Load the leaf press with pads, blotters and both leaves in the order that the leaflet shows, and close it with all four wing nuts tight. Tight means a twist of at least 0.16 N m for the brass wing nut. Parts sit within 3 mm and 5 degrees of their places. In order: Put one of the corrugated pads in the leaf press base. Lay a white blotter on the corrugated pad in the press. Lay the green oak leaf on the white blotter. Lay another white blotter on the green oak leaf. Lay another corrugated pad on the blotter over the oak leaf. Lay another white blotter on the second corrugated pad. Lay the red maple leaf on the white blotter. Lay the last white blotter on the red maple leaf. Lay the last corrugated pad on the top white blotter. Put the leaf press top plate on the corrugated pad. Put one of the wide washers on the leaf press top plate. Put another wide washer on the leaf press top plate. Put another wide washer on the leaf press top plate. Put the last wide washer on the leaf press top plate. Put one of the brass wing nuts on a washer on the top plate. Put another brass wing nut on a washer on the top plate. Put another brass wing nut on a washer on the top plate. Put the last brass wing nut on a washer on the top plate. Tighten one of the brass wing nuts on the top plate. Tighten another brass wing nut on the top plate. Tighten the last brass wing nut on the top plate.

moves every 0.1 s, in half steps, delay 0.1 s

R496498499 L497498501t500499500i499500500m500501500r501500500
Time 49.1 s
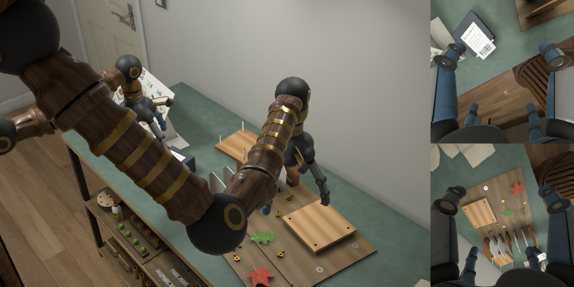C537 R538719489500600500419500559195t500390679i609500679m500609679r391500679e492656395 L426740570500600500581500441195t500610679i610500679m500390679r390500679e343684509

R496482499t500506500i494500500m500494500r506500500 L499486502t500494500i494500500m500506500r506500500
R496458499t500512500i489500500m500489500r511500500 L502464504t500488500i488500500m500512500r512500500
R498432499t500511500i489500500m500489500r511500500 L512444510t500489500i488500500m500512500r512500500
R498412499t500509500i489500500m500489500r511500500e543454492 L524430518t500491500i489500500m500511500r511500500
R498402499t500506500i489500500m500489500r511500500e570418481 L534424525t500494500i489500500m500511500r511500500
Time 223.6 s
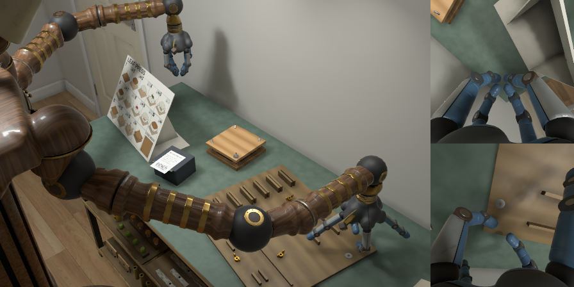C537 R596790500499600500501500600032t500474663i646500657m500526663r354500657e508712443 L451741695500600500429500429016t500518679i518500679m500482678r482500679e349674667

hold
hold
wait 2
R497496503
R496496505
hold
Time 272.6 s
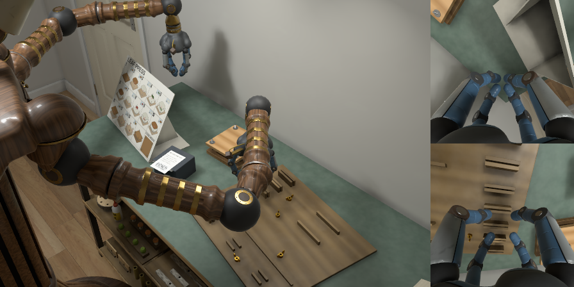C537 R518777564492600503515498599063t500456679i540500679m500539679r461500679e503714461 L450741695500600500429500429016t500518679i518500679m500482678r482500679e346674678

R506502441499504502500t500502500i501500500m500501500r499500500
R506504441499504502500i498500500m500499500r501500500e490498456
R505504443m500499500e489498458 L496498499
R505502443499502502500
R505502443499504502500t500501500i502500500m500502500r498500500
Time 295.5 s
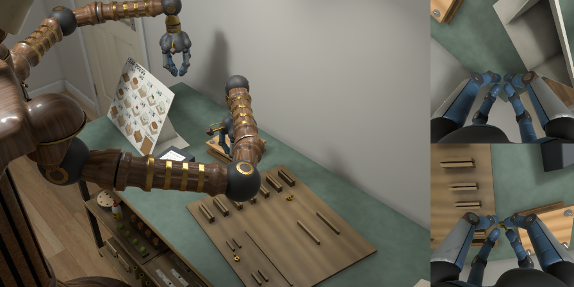C537 R506771590499600500530500595029t500476679i519500676m500525679r480500677e505710486 L450741695500600500429500429016t500518679i518500679m500482678r482500679e346674678

R447490585e486492593
R447492585
R446494587
R447496585
R451498578e473488584
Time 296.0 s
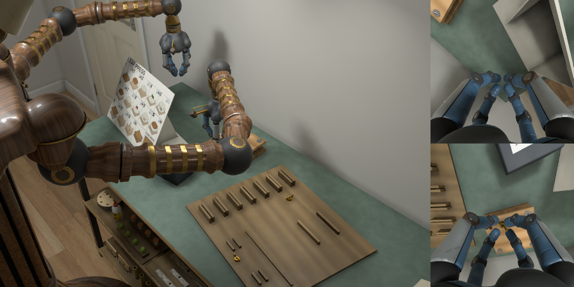C537 R492769614499600500530501595029t500476679i519500676m500525679r480500677e501709511 L450741695500600500429500429016t500518679i518500679m500482678r482500679e346674678

R460502566
R477508536
R493516508
R501514496
R499506496
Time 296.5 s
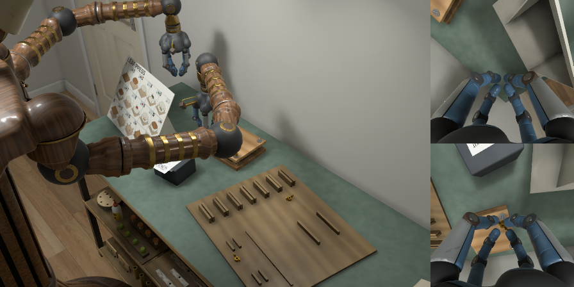C537 R483771629500600500530501595029t500476679i519500676m500525679r480500677e495708525 L449741695500600500429500429016t500518679i518500679m500482678r482500679e346674678

R499502497
R499500497
hold
hold
hold
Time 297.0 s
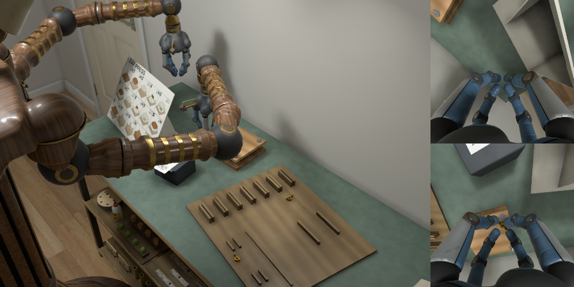C537 R483772629500600500530500595029t500476679i519500676m500525679r480500677e495709525 L449741695500600500429500429016t500518679i518500679m500482678r482500679e346674678

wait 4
R500498494
hold
hold
hold
R501504498
R501512498
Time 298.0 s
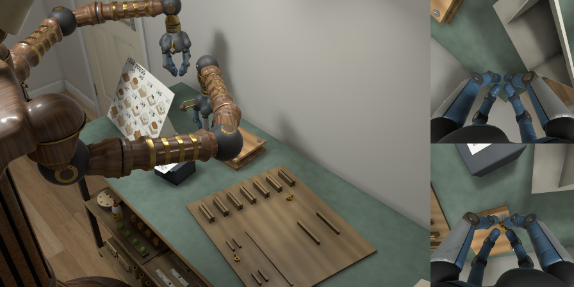C537 R483772628500600500530500595029t500476679i519500676m500525679r480500677e495709524 L449741695500600500429500429016t500518679i518500679m500482678r482500679e346674678

R501514496
R501512496
R501510496
R501508498
R501506498
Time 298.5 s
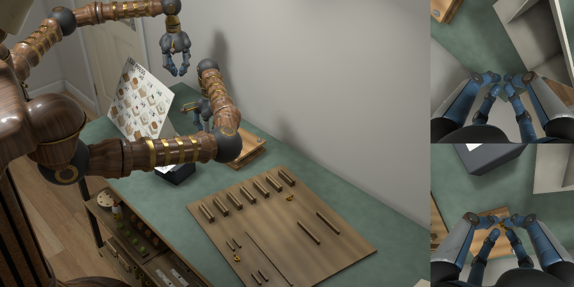C537 R484776628499600500530500595029t500476679i519500676m500525679r480500677e495711524 L449741695500600500429500429016t500518679i518500679m500482678r482500679e346674678

R499506497
R499506496
R499506496
hold
hold
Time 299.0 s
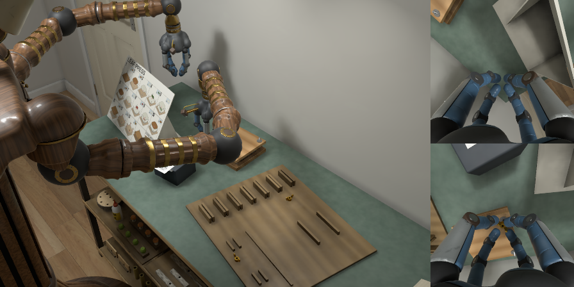C537 R484778628500600500530500595029t500476679i519500676m499525679r480500677e495712524 L449741695500600500429500429016t500518679i518500679m500482678r482500679e346674678

Rt500503499m501493497
R499498497
hold
hold
R499502497
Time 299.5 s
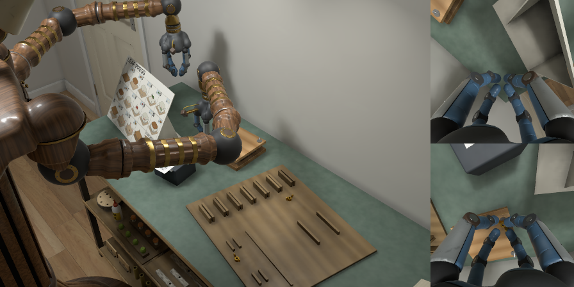C537 R484778628500600500530500595029t500476679i519500676m500525679r480500677e494712524 L449741695500600500429500429016t500518679i518500679m500482678r482500679e346674678

R499506497
R499508496
R499508496t500503499m500495498
Rt500501499m500498499
Rt500499500i501500500m500501500r499500500
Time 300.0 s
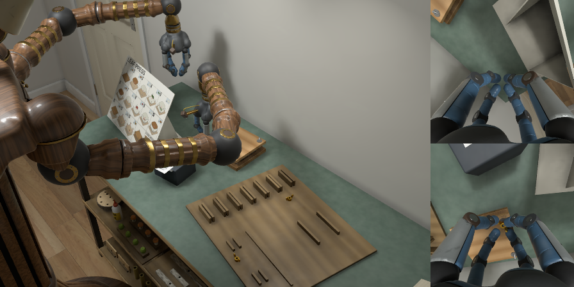C537 R483780628499600500530500595028t500476679i519500676m500524679r480500677e494713524 L449741695500600500429500429016t500518679i518500679m500482678r482500679e346674678

R501500498t500498500i502500500m500502500r498500500
Rt500497500i503500500m500502500r497500500
Rt500497500i503500500m500503500r497500500
R499498497t500495500i506500501m500505500r495500501
Ri507500502r494500502
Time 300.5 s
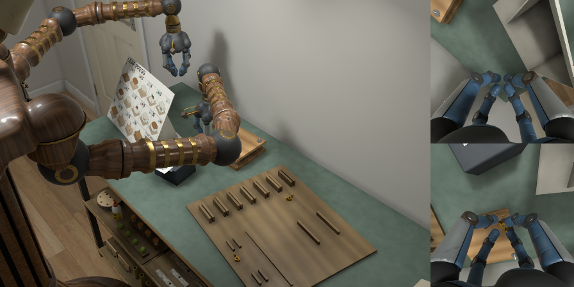C537 R484780628499600500530500595034t500473679i521500676m500527679r477500676e494713524 L450741695500600500429500429016t500518679i518500679m500482678r482500679e346674678

Ri507500502m500502500r495500502
Rr496500501
Ri503500501
hold
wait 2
R499476497
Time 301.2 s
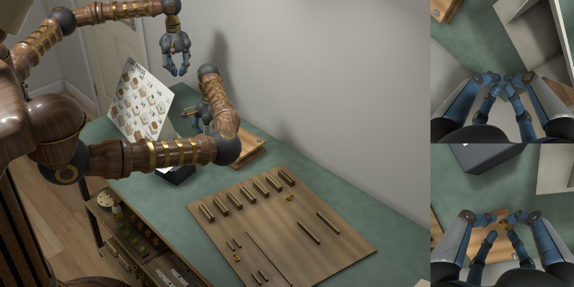C537 R484780628499600500530500595041t500469679i530500678m500530679r471500678e494713524 L449741695500600500429500429016t500518679i518500679m500482678r482500679e346674678

R500454489t500497500i503500501m500503500r496500501e508472501
R502452452500496500500t500492500i509500501m500508500r491500501e521480465
R506464411499494502500t500491500i510500500m500509500r490500500e528502425
R507480390500494506500t500494500r493500500e529514404
R509492384500494506500e524516400
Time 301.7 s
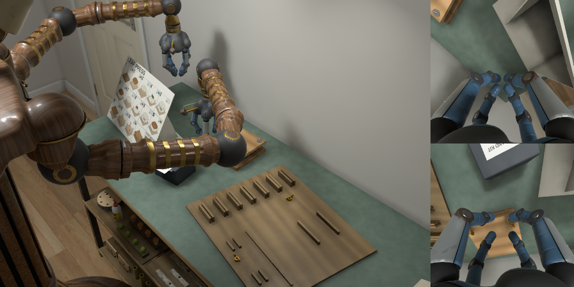C537 R484771619500600501528500596054t500463679i536500679m500536679r464500679e499710515 L449741695500600500429500429016t500518679i518500679m500482678r482500679e346674678

R506500386498494506500e518518400
R506502388498492506500e512518400
R506504388498492506500e506520398
R506506386498494506500e501520396
R506510386498494506500e495516399
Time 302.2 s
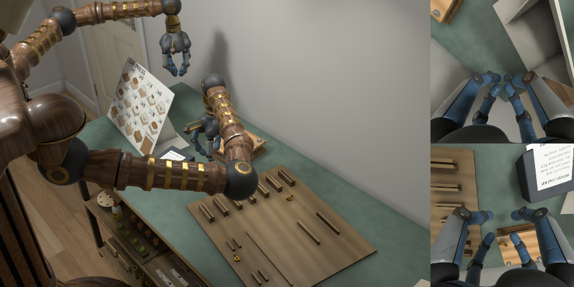C537 R486771589495600501522500598060t500460679i540500679m500540679r461500679e504715485 L450741695500600500429500429016t500518679i518500679m500482678r482500679e346674678

R506510388498494506500
R506510388498492506500
R506512388498492506500
R506512388498494506500e474504393
R505512389499494504500e479466391
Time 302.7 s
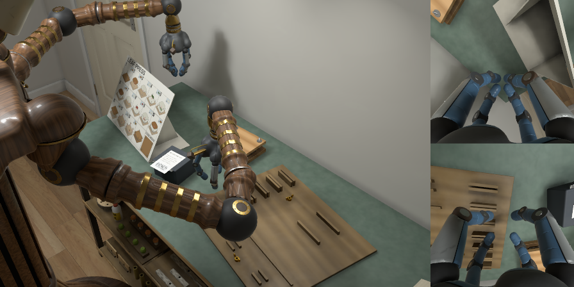C537 R488774558491600501515500599060t500460679i540500679m500540679r461500679e500720455 L450741695500600500429500429016t500518679i518500679m500482678r482500679e346674678

R505514389499494504500e474462393
R506514388498494506500e460486397
R505514389500492506500e450500402
R505514389501492504500
R505514389499494504500
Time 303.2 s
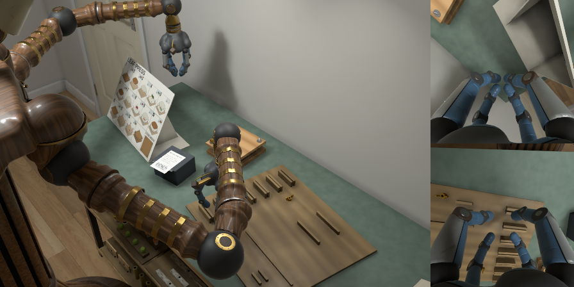C537 R490778528488599501509500600060t500460679i540500679m500540679r460500679e489715424 L450741695500600500429500429016t500518679i518500679m500482678r482500679e346674678

R504514391498494506500
R504512391501494504500
R506512394501494504500e434486428
R505510415499494504500
R502504439
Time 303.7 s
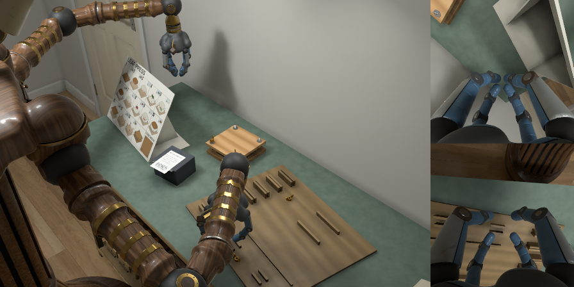C537 R492782498483599501503499600060t500460679i540500679m500540679r460500679e469714398 L450740695500600500429500429016t500518679i518500679m500482678r482500679e346674678

R501502468
hold
R497498501
hold
hold
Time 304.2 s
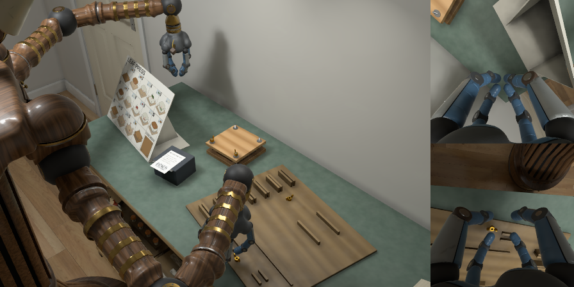C537 R493783490482598501501500600060t500460679i540500679m500540679r460500679e464713393 L450741695500600500429500429016t500518679i518500679m500482678r482500679e346674678

R497498501500498500500
hold
R498508499
R498526499
R497534501
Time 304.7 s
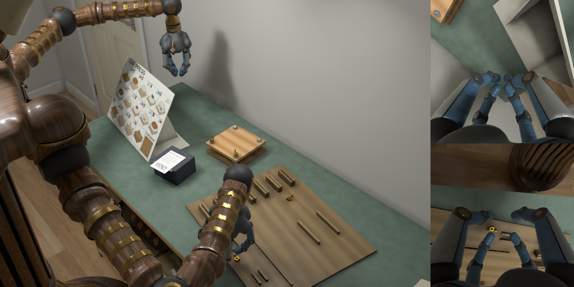C537 R493784490482598500500500600060t500460679i540500679m500540679r460500679e464713394 L450740695500600500429500429016t500518679i518500679m500482678r482500679e346674678

R497528501
R498516499
R498508499
R496508499
Rr497500501
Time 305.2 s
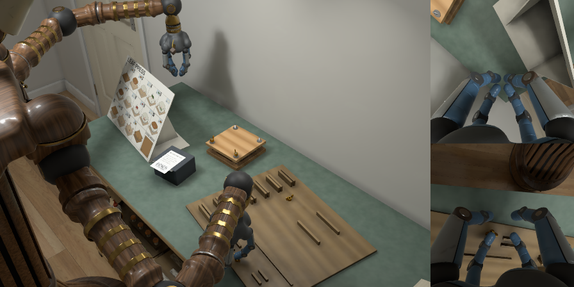C537 R493790490483599500501500600060t500460679i540500679m500540679r463500678e463716394 L450740695500600500429500429016t500518679i518500679m500482678r482500679e346674678

R496506494r496500502
R495504490
R495504485r494499503
R497504480r494497503
R496506482
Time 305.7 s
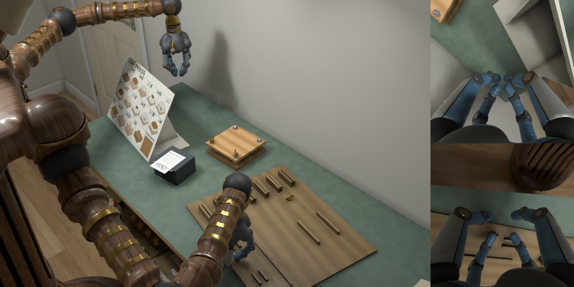C537 R493790489484599501500499600060t500460679i540500679m500540679r463504677e462716393 L450741695500600500429500429016t500518679i518500679m500482678r482500679e346674678

R496504488r494494503
Rr492493504
Rr491495504
Rr494498502
hold
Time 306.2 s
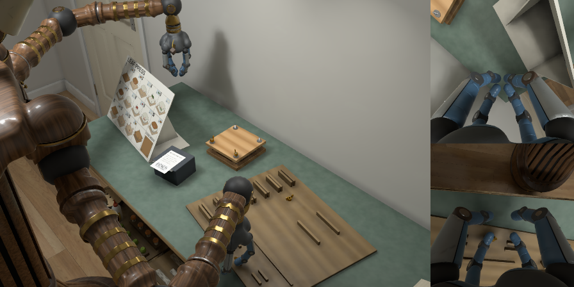C537 R493791486483598501501500600060t500460679i540500679m500540679r459498680e460716391 L450741695500600500429500429016t500518679i518500679m500482678r482500679e346674678

Rr496501500
Rr497502500
Rr498502500
Rr500502500
Rr501502499
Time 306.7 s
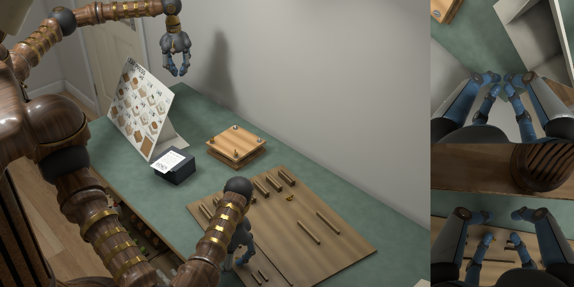C537 R493791486482598500501500600060t500460679i540500679m500540679r456498680e460716391 L450740695500600500429500429016t500518679i518500679m500482678r482500679e346674678

R497494501
R497480501r502502499
R503470499501490496500t500505500i495500500m500495500r507501500
R513466498504464489500i490500500r512500500
R524470498506446483500t500505500i495500500m500495500r507500500
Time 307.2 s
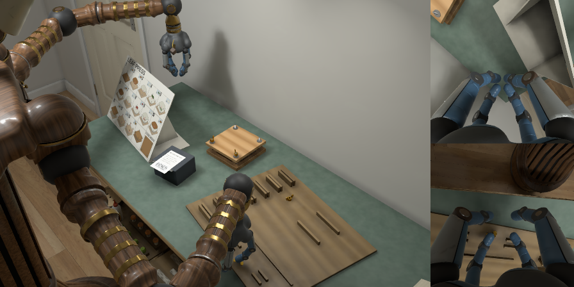C537 R493787486483599500498499600058t500461679i539500679m500539679r459500679e461714391 L450741695500600500429500429016t500518679i518500679m500482678r482500679e346674678

R532480501506440483500t500505500i495500500m500495500r507500499e513464498
R532492499504444482500t500502499i498500499m500498499
R522502499503456486500t500504499i494500498m500494498r507500498
R511506498501474492500t500501500i499500500m500499500r501500500
R504504499499488496500t500504499i496500499m500495499r504500498
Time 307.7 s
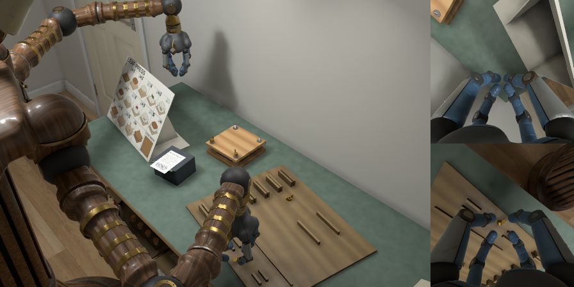C537 R501784486498600500450499586044t500468678i531500678m500532678r470500679e462707390 L450741695500600500429500429016t500518679i518500679m500482678r482500679e346674678

R500500500501498498500t500500501i501500501m500501501r498500501
Rt500501500i499500500m500499500r502500500
Rt500499501i501500501m500501501r498500501
hold
hold
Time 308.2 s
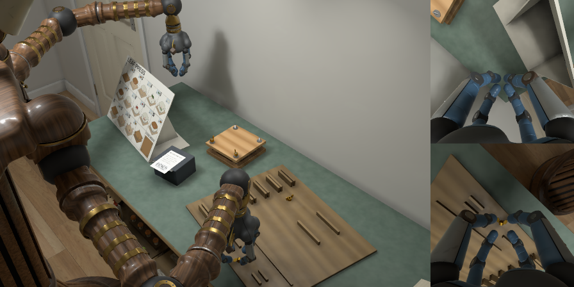C537 R502784486499600500446499584041t500470679i530500679m500531679r471500679e462706390 L450740695500600500429500429016t500518679i518500679m500482678r482500679e346674678

hold
hold
R495498502
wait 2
R497498501
hold
R497498501501498498500t500498500i502500500m500502500r498500500
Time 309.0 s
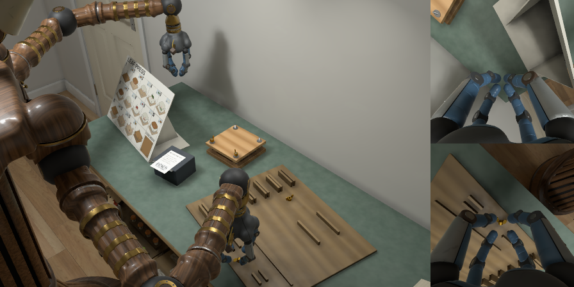C537 R502784486499600500446499584041t500470679i530500679m500531679r470500679e462707390 L450740695500600500429500429016t500518679i518500679m500482678r482500679e346674678

R501498503503488497500t500493500i508500500m500507500r492500500
R502496507508474496500t500487500i513500500m500513500r487500500
R503496510511460493500t500488500i513500500m500512500r487500500
R504496512514452490500
R505496515515448488500i504500500
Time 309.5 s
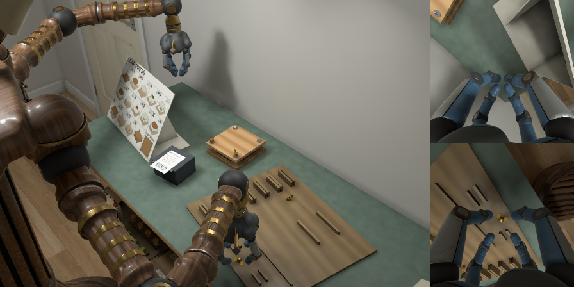C537 R503784488503600507428497569066t500457679i542500679m500542679r458500679e460706388 L450741695500600500429500429016t500518679i518500679m500482678r482500679e346674678

R505496515515450486500
R504498512513458488500
R502498507508470490500
R499498504504484495500
hold
